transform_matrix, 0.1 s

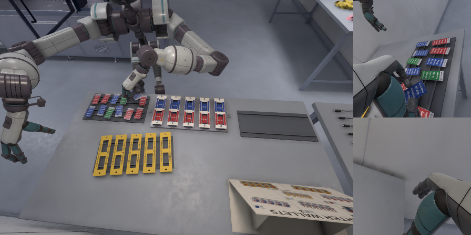R 948 -356 161, 0 0 -100, 86 -51 0, 119, tips 21 -14 152, 30 130 154, 6 130 155. L 631 9 69, 0 0 -100, -58 82 0, 14, tips 25 -34 133, 26 -82 135, 9 -54 81. Base. Camera 1284 214 761, -57 2 -82, 8 100 -3
right matrix: 0.506 0.863 -0.005 0.948 0.863 -0.506 -0.001 -0.356 -0.003 -0.004 -1.000 0.161; gripper: 0.119; thumb: 0.021 -0.014 0.152; index: 0.030 0.130 0.154; middle: 0.006 0.130 0.155
left matrix: -0.816 -0.578 -0.004 0.631 -0.578 0.816 -0.003 0.009 0.005 0.000 -1.000 0.069; gripper: 0.014; thumb: 0.025 -0.034 0.133; index: 0.026 -0.082 0.135; middle: 0.009 -0.054 0.081
base: 0.000 0.000 0.000

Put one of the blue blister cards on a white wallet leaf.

right matrix: 0.506 0.863 -0.005 0.948 0.863 -0.506 -0.001 -0.356 -0.003 -0.004 -1.000 0.160
left matrix: -0.555 -0.832 0.004 0.635 -0.832 0.555 0.002 0.028 -0.004 -0.002 -1.000 0.072; gripper: 0.000; thumb: 0.025 -0.036 0.132; index: 0.026 -0.078 0.134; middle: 0.009 -0.055 0.081
